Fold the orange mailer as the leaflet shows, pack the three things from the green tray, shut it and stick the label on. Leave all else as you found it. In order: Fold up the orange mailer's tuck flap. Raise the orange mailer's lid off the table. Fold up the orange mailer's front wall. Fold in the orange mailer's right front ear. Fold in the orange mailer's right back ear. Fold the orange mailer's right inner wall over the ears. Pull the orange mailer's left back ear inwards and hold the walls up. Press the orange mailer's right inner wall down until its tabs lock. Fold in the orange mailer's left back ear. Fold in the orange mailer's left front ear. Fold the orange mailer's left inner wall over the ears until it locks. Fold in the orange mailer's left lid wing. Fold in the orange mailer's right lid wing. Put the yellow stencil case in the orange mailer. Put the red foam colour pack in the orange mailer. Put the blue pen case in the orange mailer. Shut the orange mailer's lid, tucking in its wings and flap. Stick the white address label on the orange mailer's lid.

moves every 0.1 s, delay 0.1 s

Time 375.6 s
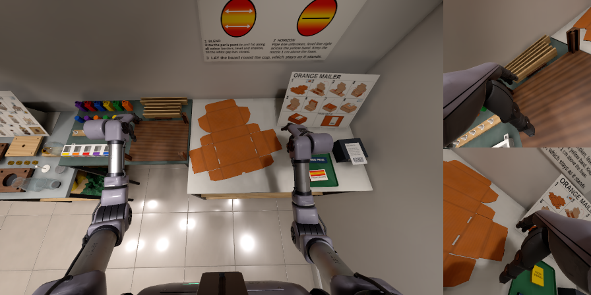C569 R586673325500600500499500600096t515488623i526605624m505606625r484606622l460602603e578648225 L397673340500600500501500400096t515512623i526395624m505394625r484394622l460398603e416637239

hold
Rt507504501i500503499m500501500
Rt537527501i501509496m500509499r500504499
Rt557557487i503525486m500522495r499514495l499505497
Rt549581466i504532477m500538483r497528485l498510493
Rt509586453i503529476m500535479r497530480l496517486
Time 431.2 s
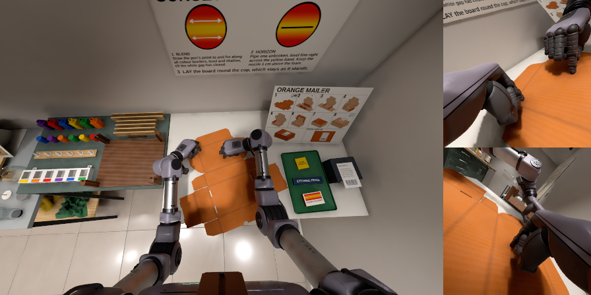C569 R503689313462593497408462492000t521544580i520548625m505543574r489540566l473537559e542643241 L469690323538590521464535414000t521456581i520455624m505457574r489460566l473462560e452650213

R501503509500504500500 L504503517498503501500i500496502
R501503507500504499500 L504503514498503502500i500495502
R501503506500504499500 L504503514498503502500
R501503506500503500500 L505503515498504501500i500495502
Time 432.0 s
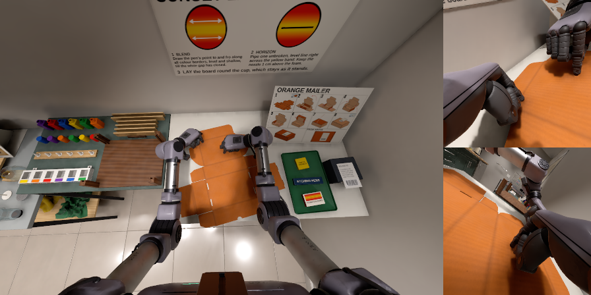C568 R504690320462593500407462502000t521544580i520547624m505543574r489540566l473537559e543642244 L472690336536592513454530416000t521456581i520455624m505457574r489460566l473462560e451646232

R502502506501503500500i500501500 L506502513499503501500i501493502
R502502505500503500500i500501500 L506502513498503502500
R502502504500503499500 L506502511499503502500
L504503506499502501500i501492503
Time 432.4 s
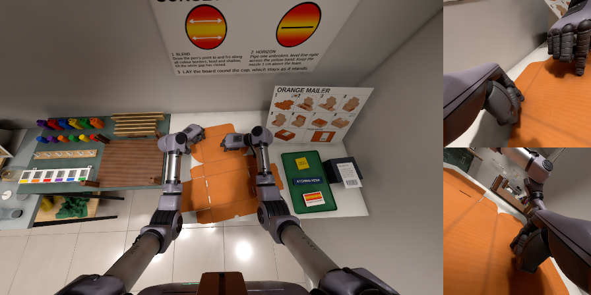C569 R504689323462592502408462505000t521544580i520546624m505543574r489540566l473537559e543642245 L474690341536593510450528418000t521456581i520455624m505457574r489460566l473462560e452644238

R500503499500501500500 L501503501
R500503497i500502501 L500503498
R500502496i500502501 L500500498i501491503
R500503496 L500488502497498502500
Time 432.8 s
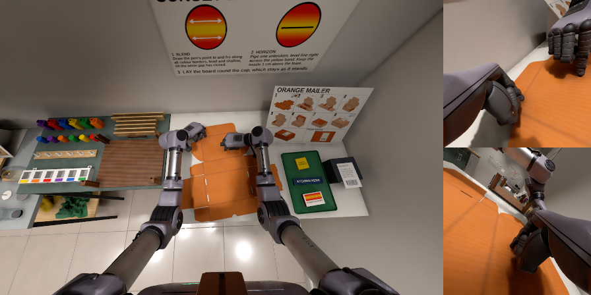C568 R504689323462593503408462507000t521544580i520545624m505543574r489540566l473537559e543642244 L475690343535593509448527419000t521456581i520454624m505457574r489460566l473462560e452643240

Ri500501500 L500475508493496504500i500498501
Ri500501500 L500474514490494506500i500505499
L501481516489493507500i499506498
Ri500503501 L501487516488492507500
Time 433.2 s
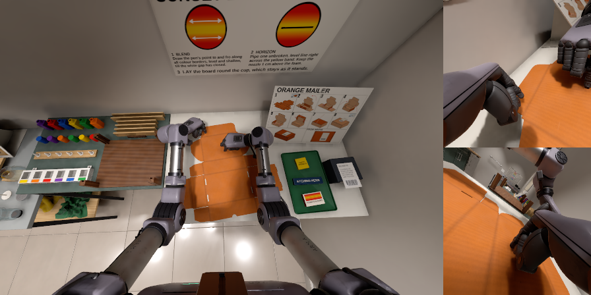C568 R504689323462593503408462507000t521544580i520546624m505543574r489540566l473537559e543642244 L475681346529596501453515413000t521456581i521450626m505457574r489460566l473462560e457639247

L501489515489493507500
L500493508493496505500
Ri500503501
hold
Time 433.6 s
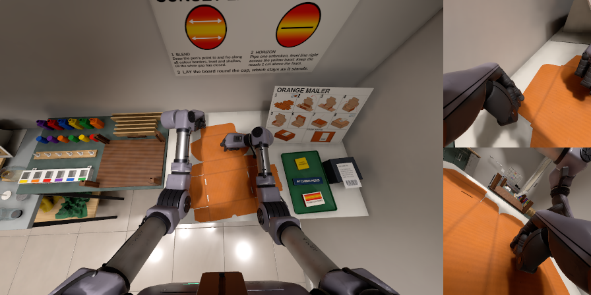C568 R504689323462593503408462507000t521544580i520547624m505543574r489540566l473537559e543642244 L475677351522597491459500409000t521456581i520454624m505457574r489460566l473462560e460634254

hold
hold
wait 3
L486506496505495498500
Ri500503500 L473513493510491497500
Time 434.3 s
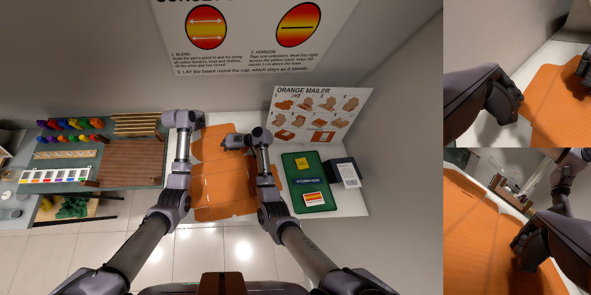C568 R504689323462593503408462507000t521544580i520547624m505543574r489540566l473537559e543642244 L475677351522597490459500409000t521456581i520454624m505457574r489460566l473462560e460634254

Ri500503500 L471524491510491497500
Ri500504501 L479530494508493497500
Ri500506501 L489527497505496498500
Ri501506502 L497518498
